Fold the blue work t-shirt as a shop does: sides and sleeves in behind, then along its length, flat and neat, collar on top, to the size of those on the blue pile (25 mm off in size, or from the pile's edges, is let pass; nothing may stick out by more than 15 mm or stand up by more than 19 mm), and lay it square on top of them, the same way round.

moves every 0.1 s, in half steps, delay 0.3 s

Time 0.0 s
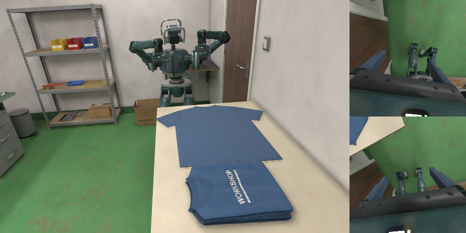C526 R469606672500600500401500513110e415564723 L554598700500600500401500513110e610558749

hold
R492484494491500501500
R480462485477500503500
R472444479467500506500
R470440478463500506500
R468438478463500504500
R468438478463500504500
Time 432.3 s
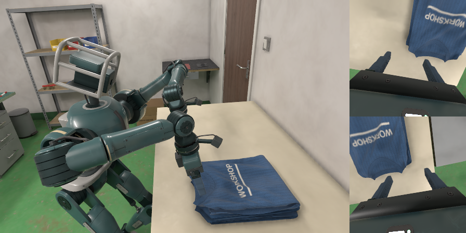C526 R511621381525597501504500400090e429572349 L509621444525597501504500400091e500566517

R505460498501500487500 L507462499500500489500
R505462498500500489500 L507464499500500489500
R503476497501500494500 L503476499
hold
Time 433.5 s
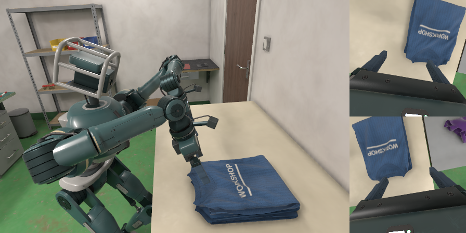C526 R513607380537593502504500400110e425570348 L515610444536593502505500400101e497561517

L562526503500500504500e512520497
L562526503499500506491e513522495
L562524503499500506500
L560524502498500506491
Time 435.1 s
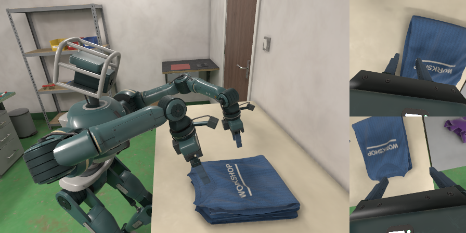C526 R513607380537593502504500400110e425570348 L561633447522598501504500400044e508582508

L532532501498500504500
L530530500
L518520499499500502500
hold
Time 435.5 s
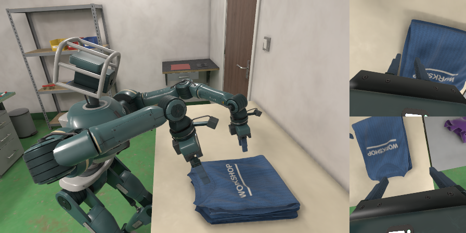C526 R514607380537593502504500400110e425570348 L569641447519598501504501400036e510589502

hold
hold
hold
L502500501
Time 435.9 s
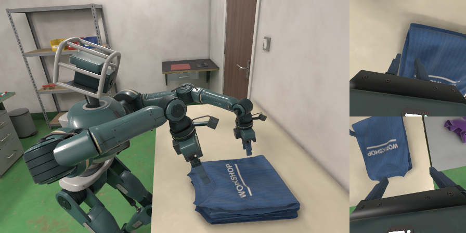C526 R514607380537593502504500400110e425570348 L572645447517598501504500400036e510591499

L503504503
L502512505
L504516506500500500497
L504518506
L504516506
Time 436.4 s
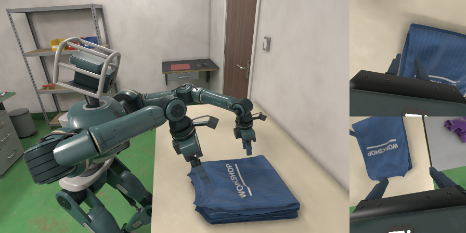C526 R513607380537593502504500400110e425570348 L572645447518598501504500400036e510591500

L503516503
L501514503
L500512500
L500510500
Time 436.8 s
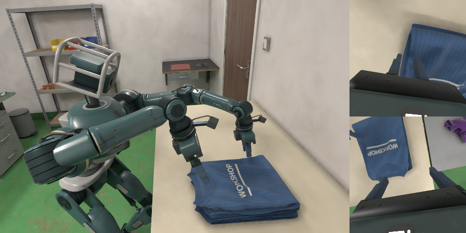C526 R513607380537593502504500400110e425570348 L573648448518598501504500400033e510593501

L500510500
L500510500
L500510500
L500512500
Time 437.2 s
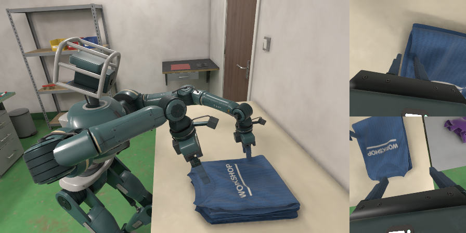C526 R513607380537593502504500400110e425570348 L573651449517598501504500400033e511594501

L500512500
L500512500
L500510500
L500508500
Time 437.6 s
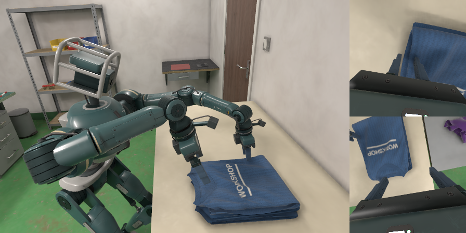C526 R513607380537593502504500400110e425570348 L573653449518598501504500400033e511595501

hold
L500502500
hold
hold
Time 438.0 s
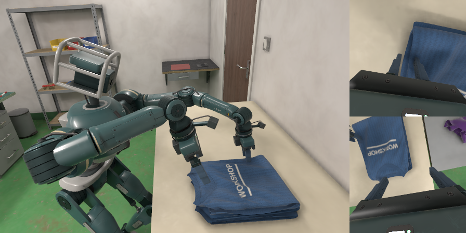C526 R513607380537593502504500400110e425570348 L573655449518598501504500400033e511596501

hold
L500502500
hold
L500504500
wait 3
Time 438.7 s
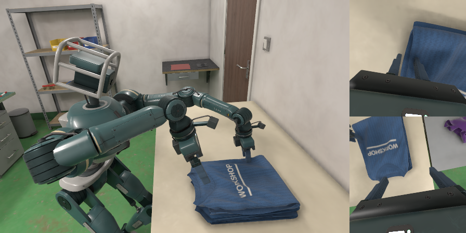C526 R513607380537593502504500400110e425570348 L573655449518598501504500400033e511596501

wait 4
L500502500
L500504500
L500504500500500500495
hold
hold
L500502500500500500497
hold
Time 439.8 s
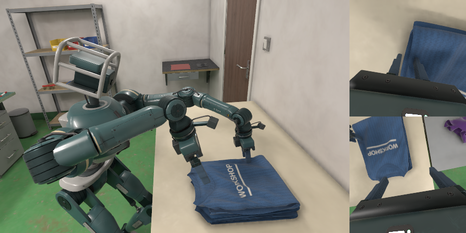C526 R513607380537593502504500400110e425570348 L573656449518598501504500400028e511597502

L500502500500500500496
hold
L502502501502500501496
hold
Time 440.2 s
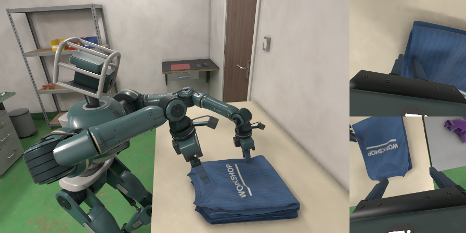C526 R513607380537593502504500400110e425570348 L573656449518598501504500400025e511597502

hold
L500502500
L500502500500500500496
hold
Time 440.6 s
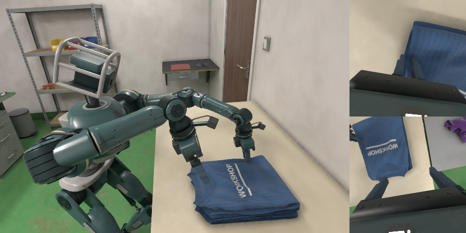C526 R513607380537593502504500400110e425570348 L573656448517598501504500400018e511597501

L500502500500500500497
hold
L500502500500500500497
hold
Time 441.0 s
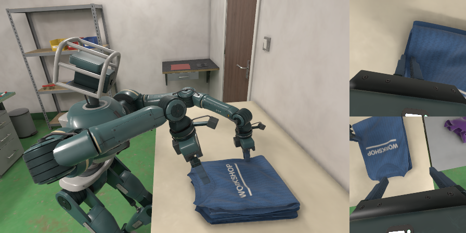C526 R513607380537593502504500400110e425570348 L573656448517598501504500400014e511597501

hold
hold
L502500501500500500493
hold
hold
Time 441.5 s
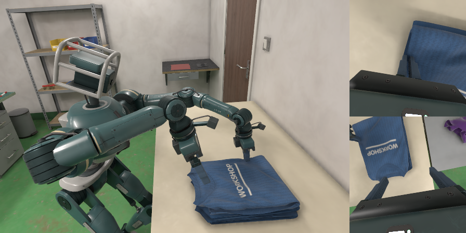C526 R513607380537593502504500400110e425570348 L573656448517598501504500400007e511597501

hold
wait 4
L503502499
hold
L504502500
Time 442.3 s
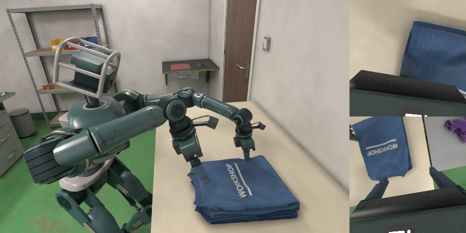C526 R513607380537593502504500400110e425570348 L573656448517598501504500400000e511597501

L506500501
L507500499
L507502499
L505502498
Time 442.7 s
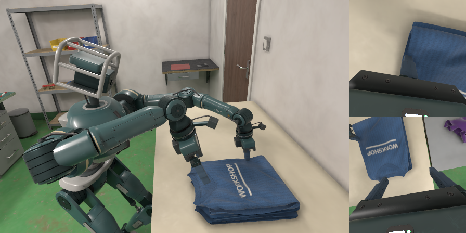C526 R513607380537593502504500400110e425570348 L574656448517598501504500400000e511597500

L506500501
L506500501
L506502501
hold
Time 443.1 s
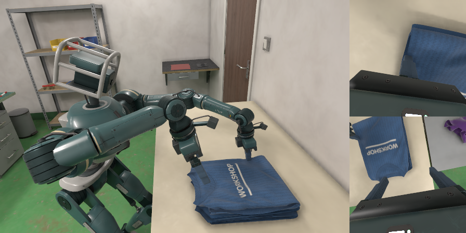C526 R513607380537593502504500400110e425570348 L575656448517598501504500400000e511598499

hold
hold
hold
hold
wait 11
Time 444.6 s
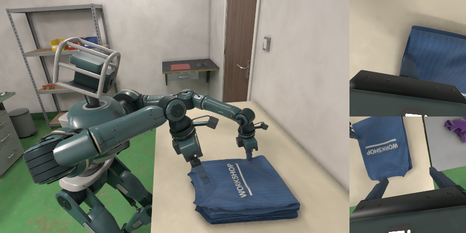C526 R513607380537593502504500400110e425570348 L576656448517598501504500400000e511598498

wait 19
L503500499
L505500498
L507502499
L507502499
L506500501
L506500501
L507502499
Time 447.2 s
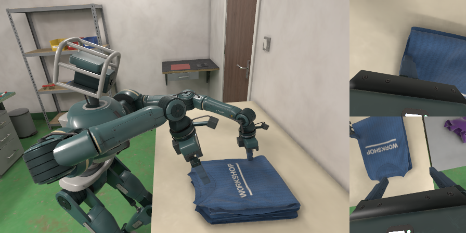C526 R513607380537593502504500400110e425570348 L577656448517598501504500400000e510599496

L507502499
L507502499
hold
L505502498
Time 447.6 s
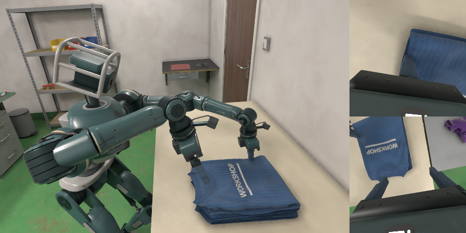C526 R513607380537593502504500400110e425570348 L578656448517598501504500400000e510599495

L507502499
L507502499
L506502501
hold
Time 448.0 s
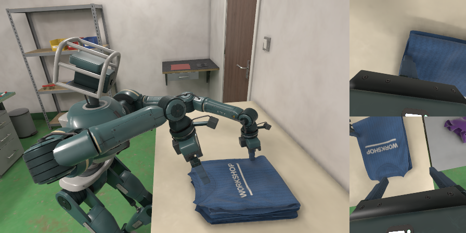C526 R513607380537593502504500400110e425570348 L579656448517598501504500400000e509600492

hold
hold
hold
hold
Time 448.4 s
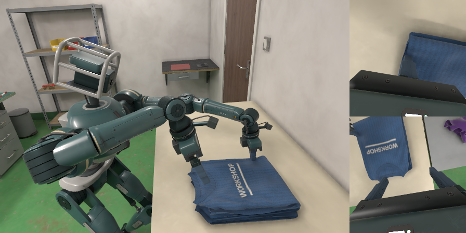C526 R513607380537593502504500400110e425570348 L580656448517598501504500400000e509601490

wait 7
L503500499
L500492500
L498482499
L496476500
L494480499500500500510
L493484501
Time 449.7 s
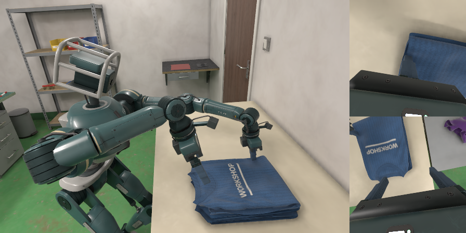C526 R514607380537593502504500400110e425570348 L580655448517598501504500400000e509601490

L490486502500500500520
L486490503
L484494502500500500513
L484494502
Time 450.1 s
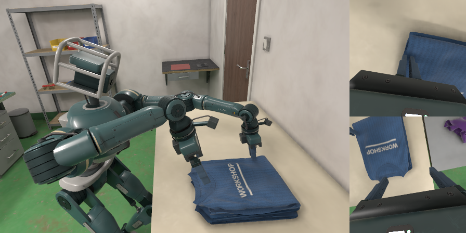C526 R514607380537593502504500400110e425570348 L579651448518598501504500400013e509598492

L483494504500500500511
L481496503
L481498503
L480500500
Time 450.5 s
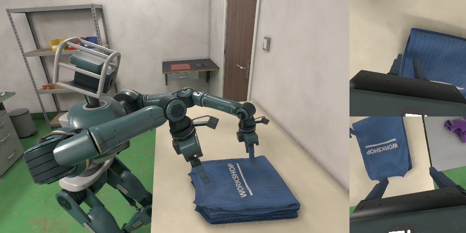C526 R514607380537593502504500400110e425570348 L576650448518598501504500400034e510595497

L478504499
L477508499e501490518
L478508501e502490516
L483508499e500492511
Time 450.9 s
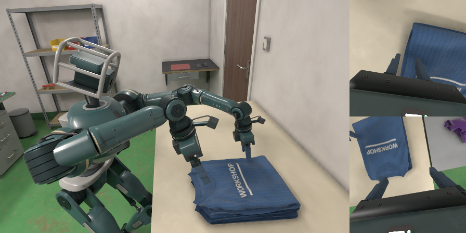C526 R513607380537593502504500400110e425570348 L572649449518598501504500400040e511593502

L489508500e501500507
L496510500
L497510501
L500510500
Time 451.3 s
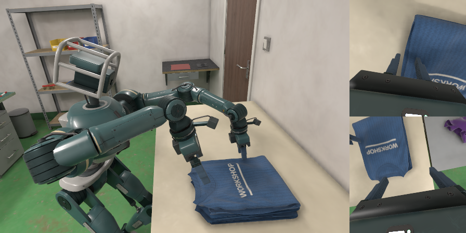C526 R513608380537593502504500400110e425570348 L568651448518598500504500400040e511592506

L501510498
L501510498
L500510500
L500510500
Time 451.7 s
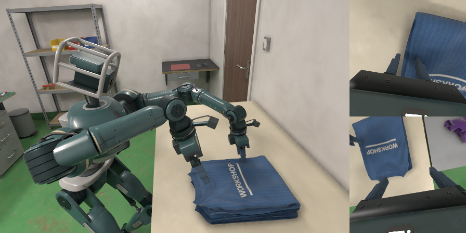C526 R513607380537593502504500400110e425570348 L567653448517598500504500400040e511592506

L500510500
L500510500
L500510500
hold
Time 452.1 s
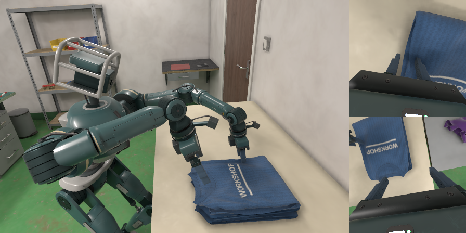C526 R513607380537593502504500400110e425570348 L567655448518598500504500400040e511593506

hold
hold
L500502500502500501496
hold
L500502500500500500497
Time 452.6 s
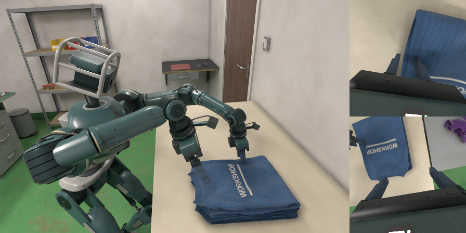C526 R513607380537593502504500400110e425570348 L567656448518598500504499400040e511594506

hold
L500502500500500500496
L501502498
L502502496503500499496
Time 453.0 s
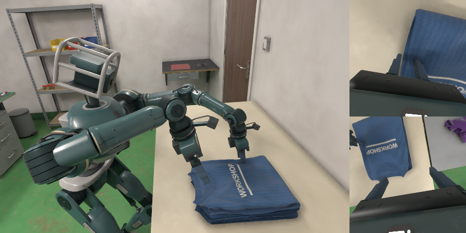C526 R513607380537593502504500400110e425570348 L567656448517598500504499400033e511594506

L502502496
L501502498500500500497
L501502498
L502502496500498500496
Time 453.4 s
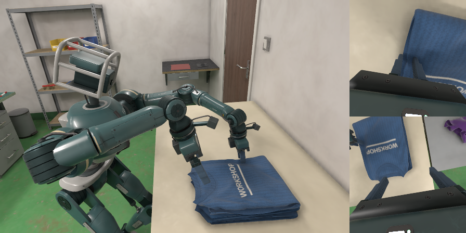C526 R513607380537593502504500400110e425570348 L567656447518598501504500400026e511594505

L500502496
L501502498502500501497
L502502496502502501496
L502502496500500500494
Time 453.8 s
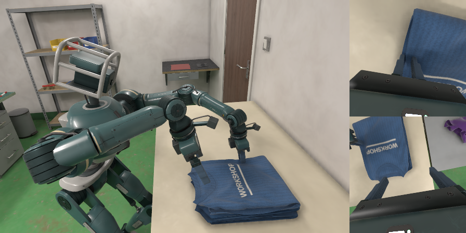C526 R513607380537593502504500400110e425570348 L567656447518598501505500400019e511594505

L500502496
L501502498500500500497
L500502496
hold
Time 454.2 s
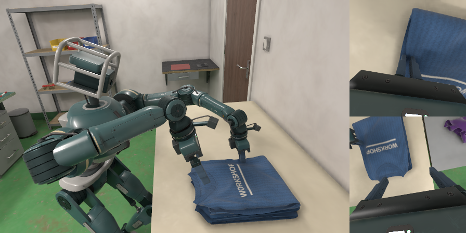C526 R513607380537593502504500400110e425570348 L567656446518598501505500400011e511595503

L500502496
L502502496500500500495
L500502496
L500502496
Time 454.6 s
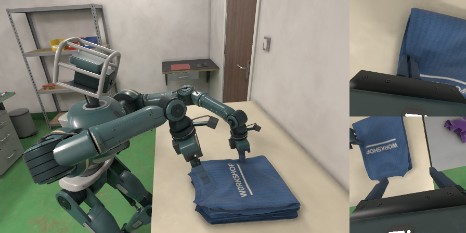C526 R513607380537593502504500400110e425570348 L567656445518598501504500400006e511595503

hold
hold
hold
hold
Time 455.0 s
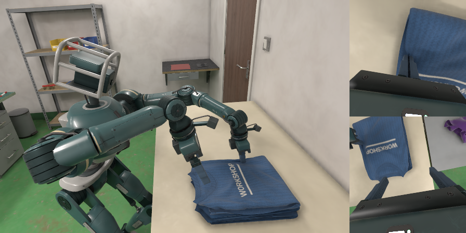C526 R513607380537593502504500400110e425570348 L567656445518598501505500400002e511595502

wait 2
L501498498
L501492498
L502488496
L501488498
L501490498
L503490499
L504492500
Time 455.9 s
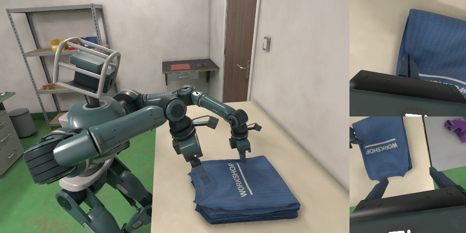C526 R513607380537593502504500400110e425570348 L568655444517598501504500400002e511594502

L504496500
L504498500
L505500498
L507500499
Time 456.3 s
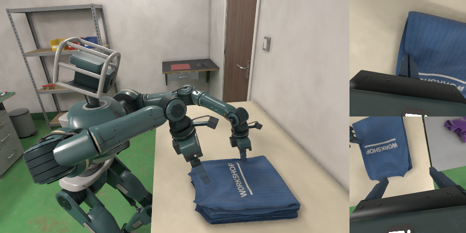C526 R513607380537593502504500400110e425570348 L568653444517598501504500400002e510594501

L507502499
L506500501
L506500501
L507500499
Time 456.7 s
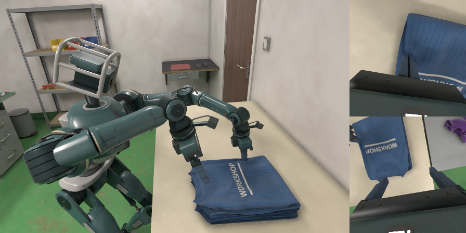C526 R513607380537593502504500400110e425570348 L569653444517598501504500400002e510594500

L507502499
L507500499
L507500499
hold
